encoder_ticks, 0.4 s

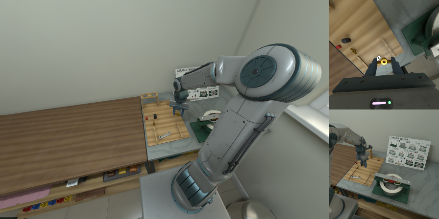R joints 71 20 70 124 -24 51 44, 434 -68 176, 1 0 -100, -51 -86 -1, 39. Torso joints 534. Base. Head -14 46. Camera 1 131 697, 68 -17 -72, -25 -97 0
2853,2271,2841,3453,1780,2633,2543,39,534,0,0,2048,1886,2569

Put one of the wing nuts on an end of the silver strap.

3180,2301,3019,3439,1750,2709,2080,31,534,0,0,2048,1886,2568
